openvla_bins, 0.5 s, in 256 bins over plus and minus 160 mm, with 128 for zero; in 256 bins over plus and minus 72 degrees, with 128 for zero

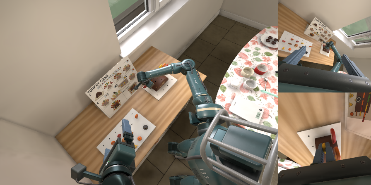R 83 -56 1171, 31 22 92, -72 -57 38, 8. L -70 142 457, -15 -35 93, 48 -84 -24, 110. Base. Camera 1114, -8 -47 -88

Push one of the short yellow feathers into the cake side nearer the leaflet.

133 126 136 128 128 128 14 128 128 128 128 128 128 255 128 128 128
